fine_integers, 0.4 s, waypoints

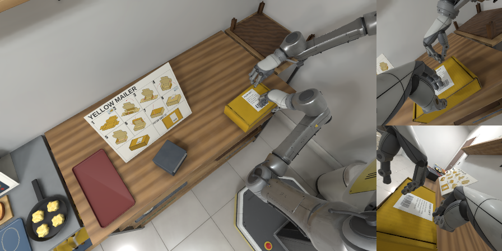R 622 -155 111, 5 26 -96, 18 95 26, 0, tips 18 47 132, 26 58 137, 7 57 135, -12 56 131. L 488 -111 110, 6 0 -100, -100 -5 -6, 32, tips 15 -26 134, 25 -75 136, 7 -75 135, -11 -75 132. Base. Camera 311 451 916, 37 -22 -90, -59 -80 -5
62238,-15512,11081,2868,30762,4121,0,1806,4656,13212,2596,5753,13672,664,5660,13470,-1178,5613,13135,48841,-11117,11037,-22461,21413,-678,3228,1459,-2642,13417,2478,-7520,13586,690,-7461,13506,-1110,-7513,13161,0,0,0

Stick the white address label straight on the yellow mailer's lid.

61529,-21074,18303,2160,30741,4906,6472,1188,889,13363,2622,9167,13782,635,8907,13584,-1082,8675,13203,46828,-5480,15967,-19730,22903,-2137,6135,1223,-1119,13420,2481,-8978,13516,692,-9040,13510,-1112,-9092,13165,1,1,1
